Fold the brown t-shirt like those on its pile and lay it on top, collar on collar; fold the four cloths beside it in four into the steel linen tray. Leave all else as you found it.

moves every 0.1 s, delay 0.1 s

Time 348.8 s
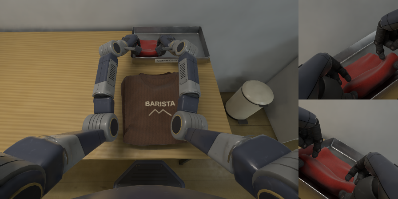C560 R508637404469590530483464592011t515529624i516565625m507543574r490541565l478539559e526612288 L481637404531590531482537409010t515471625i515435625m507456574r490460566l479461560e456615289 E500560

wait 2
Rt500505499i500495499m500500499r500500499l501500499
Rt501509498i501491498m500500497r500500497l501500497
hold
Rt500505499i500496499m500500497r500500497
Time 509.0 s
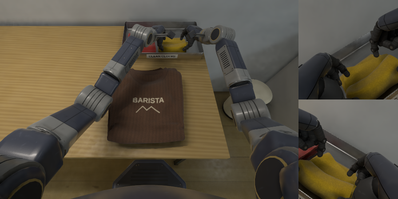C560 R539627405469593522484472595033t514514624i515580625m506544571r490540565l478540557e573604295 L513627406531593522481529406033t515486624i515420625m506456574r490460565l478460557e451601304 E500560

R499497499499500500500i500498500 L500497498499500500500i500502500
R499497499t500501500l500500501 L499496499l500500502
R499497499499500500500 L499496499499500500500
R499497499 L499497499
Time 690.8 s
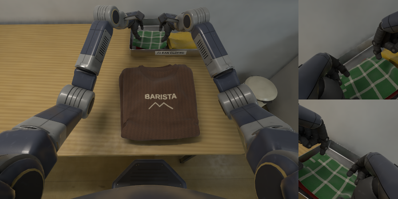C560 R511610404470594517485477596029t515516624i515577625m506544574r490540566l479539559e564596305 L485610407531594516481523405029t515484625i515422626m507457574r490460566l479461559e438598307 E500560

R519472498495500500500 L506471498495500500500
R524473498495499500500 L508473498495500501500
R528476498495500500500 L508476499495500501500
R529480498495500500500 L508480499496500500500
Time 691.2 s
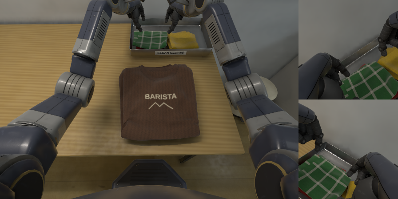C560 R520598403470595510484484598029t515516624i515577625m506544574r490540566l479539559e568588308 L488598406530595509481515403029t515484625i515422626m507457574r490460566l479461559e441588312 E500560

R524485498 L507485499497500500500
R518489499498500500500 L505490499497500500500
R509495499
R503498499 L500498499
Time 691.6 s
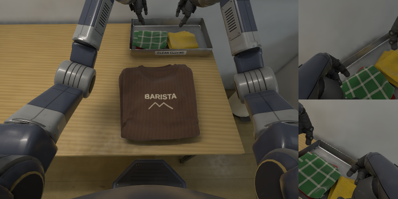C560 R529592403470595506484489598029t515516624i515577625m506544574r490540566l479539559e570585309 L490592406530595504480510402029t515484625i515422626m507457574r490460566l479461559e443583315 E500560

hold
hold
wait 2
R499501499 L500502498
R499508499e501506501 L500508498e498507501
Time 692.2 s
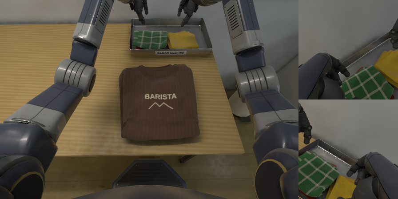C560 R530593403470595506484489598029t515516624i515577625m506544574r490540566l479539559e570585309 L490592406530595504480510402029t515484625i515422626m507457574r490460566l479461559e443583314 E500560

R500516499e501514501 L499516499e498515501
R501521499e499520501 L499520500e500519501
R500519499e498519501 L500519499e501519501
R499514498e499514501 L500514498e501515501
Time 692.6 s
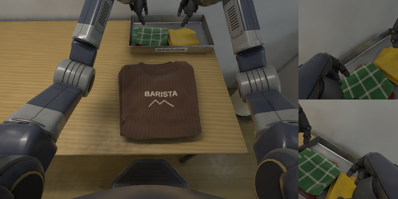C560 R530593403470595506485489598029t515516624i515577625m506544574r490540566l479539559e571586309 L490593406531595504481510402029t515484625i515422626m507457574r490460566l479461559e442584314 E500560

R499505498e499506501 L500506498
hold
hold
hold
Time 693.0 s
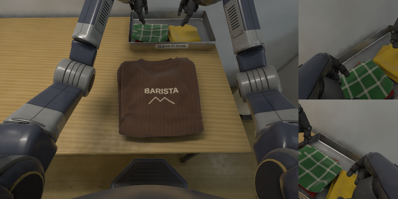C560 R530592403470595506484489598029t515516624i515577625m506544574r490540566l479539559e571585309 L490592406531595504480510402029t515484625i515422626m507457574r490460566l479461559e442583315 E500560

L499500499
hold
Rt500497500i500504501m500500504r500500501
Rt500489501i502513502m499503521r500499514l501498505
Rt500479500i504523500m498525542r498511539l500500526
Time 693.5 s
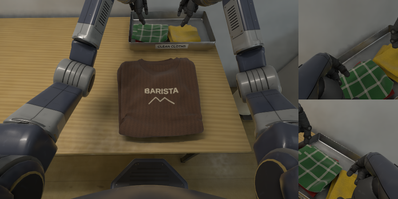C560 R530593403470595506484489598035t515513625i515582627m506543581r490539569l479539560e571585309 L490592406530595504480510402029t515484625i515422626m507457574r490460566l479461559e442583315 E500560

Rt500476498i505522498m498548544r497543553l497523546
Rt500482497i504515497m499557528r496564540l491557540
Rt500491498m500534510r499549517l492564516
Rm500519500r501527501l496543497
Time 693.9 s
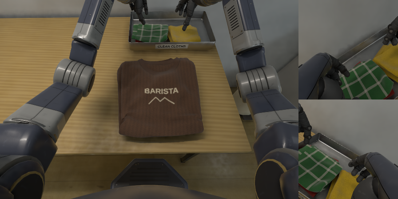C560 R530593403470595506484489598096t515489623i520605624m504598626r486595623l472587609e571585309 L490592406530595504480510402029t515484625i515422626m507457574r490460566l479461559e442583315 E500560

Rt500499500m500508500r501511498l501514495
Rt500510502i500493502m500496500r500499499l501492504
R502501501500502500500t500517501i500484501m500488500r500491499
R505502504500505500500t500516501m500489500r500489500l500491504
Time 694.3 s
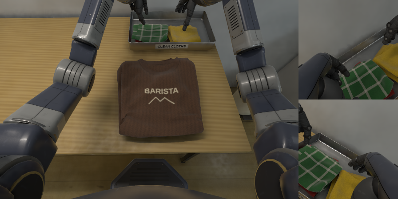C560 R530593403470595506486489598086t515497624i520598626m504598626r487599622l472594607e571585309 L490592406530595504480510402029t515484625i515422626m507457574r490460566l479461559e442583315 E500560

R507504507499508501500t500511500i501490500m500489500r500489500l500491502
R509506509499511501500t500513500i501489500m500488500r500488500l500486501
R512507511500513501500t500514500i500488500m500488500r500489500l500488500
R513508511500514501500t500512500i500489500m500488500r500488500l500490499
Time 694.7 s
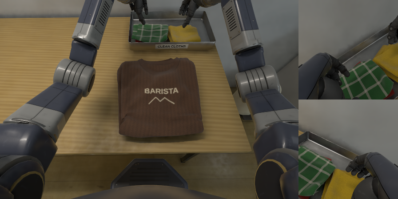C560 R534596408470595510501490600054t515514624i521582626m504583626r488584622l472579609e570585309 L490592406530595504480510402029t515484625i515422626m507457574r490460566l479461559e442583315 E500560

R513509512499515501500t500510500i500488500m500488500r500488500l500496500
R512510512499515501500t500499500i500498500m500499500r500492500
R512511512500515501500t501506499i500495499m500498499r500493500l500497500
R511512511500515501500t500503500i500496500m500495500
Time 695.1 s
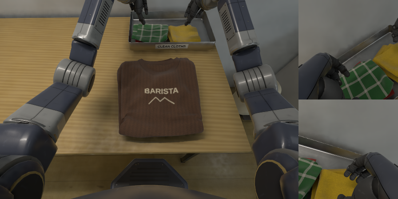C560 R540600414471594515523492597040t515520624i521574625m504576625r488573622l472575609e569585310 L490592406530595504480510402029t515484625i515422626m507457574r490460566l479461559e442583315 E500560

R511512511500514501500m500495500
R511512511500513501500i500498500m500495500l500499500
R511513512500511500500t500506499i500497499m500499499
R511514511499510500500t500501500i500500499m500499500
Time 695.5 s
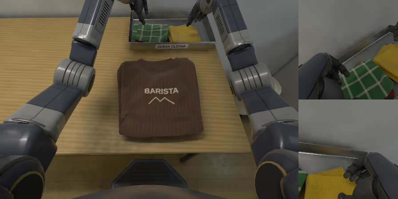C560 R545606419473594520542493591029t515525624i521569625m504570625r488570622l472572609e566584311 L490592406530595504480510402029t515484625i515422626m507457574r490460566l479461559e442583315 E500560

R511514511500509501500i500501500
R510515510500508501500
R509515509500508500500
R507514508500508500500t500499500
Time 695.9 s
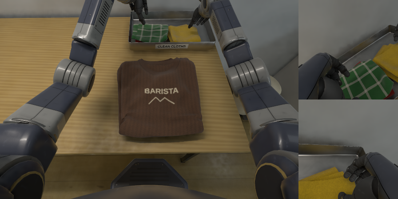C560 R550613425474594522553494585029t515525624i521569625m504570625r488570622l472572609e562581313 L490592406530595504480510402029t515484625i515422626m507457574r490460566l479461559e442583314 E500560

R506511506500506500500
R504507503500504500500
R502503501
hold
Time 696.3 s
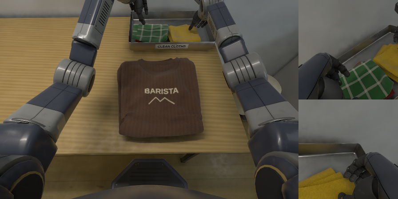C560 R552617427475594524559495581030t515524624i521570625m504570625r488570622l472572609e560578314 L490592406530595504480510402029t515484625i515422626m507457574r490460566l479461559e442583314 E500560

R500499498
hold
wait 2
R499501498
R500503498
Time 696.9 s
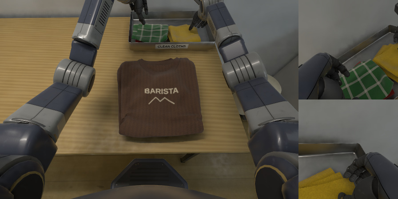C560 R552617427476594524559495581030t515524624i521570625m504570625r488570622l472572609e560578314 L490592406530595504480510402029t515484625i515422626m507457574r490460566l479461559e442583314 E500560

R500506498499500500500
R500507498
R500508497499500500500
R501509497498500500500
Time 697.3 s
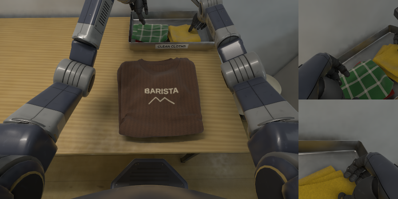C560 R552621427476594523558496581030t515525624i521570625m504570625r488570622l472572609e559578315 L490592406530595504480510402029t515484625i515422626m507457574r490460566l479461559e442583314 E500560

R500507498
R500505498
hold
R500504497
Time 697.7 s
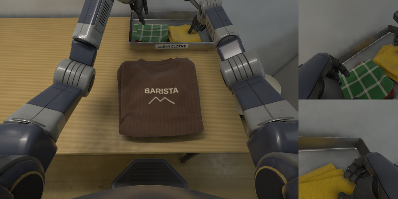C560 R552622427475594522558497581030t516525624i521570625m504570625r488570622l472572609e558577316 L490592406530595504480510402029t515484625i515422626m507457574r490460566l479461559e442583315 E500560

hold
Rt499499500
Rt499503500i500497500m500496500r500495500l500496500
Rt499504500i500496500m500495500r500494500l500495500
Ri500496500m500495500r500494500l500495500
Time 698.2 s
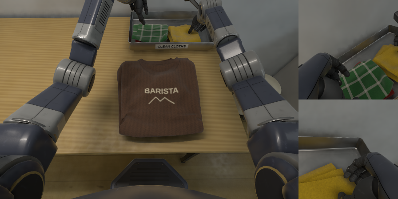C560 R552622427475594522558497581027t516526624i521568625m504568625r487568622l472570609e558578315 L490592406530595504480510402029t515484625i515422626m507457574r490460566l479461559e442583315 E500560

Rt499504500i500496500m500495500r500494500l500495500
Rt499504500i500496500m500495500r500494500l500495500
Rt499504500i500495500m500494500r500494500l500495500
Rt499505500i500495500m500494500r500494500l500495500
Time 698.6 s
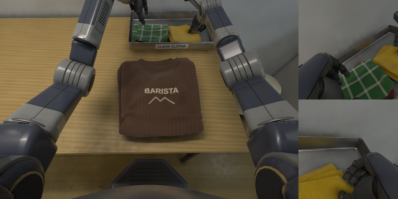C560 R552622427475594522558497581019t516528624i521564625m504562626r487560622l472563609e558578315 L490592406531595504480510402029t515484625i515422626m507457574r490460566l479461559e442583315 E500560

Ri500495500m500494500r500494500l500495500
Rt498506500i500495500m500493499r500494499l501495500
Rt498506500i500494500m500493499r500494499l501495500
Rt498502500i500494500m500493499r500494500l500495500
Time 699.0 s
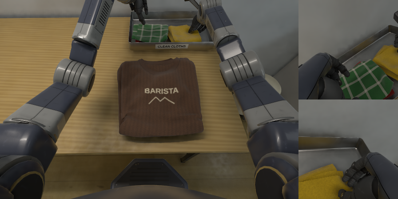C560 R552622427475594522558497581011t517531625i521559626m504556626r487553622l472557609e558578315 L490592406531595504480510402029t515484625i515422626m507457574r490460566l479461559e442583315 E500560

Ri500493500m500493499r500495500l500495500
Rt498501499i500493499m500493499l500495500
Ri500492498m500493499l500495500
Rt499513497i499494498m500496498
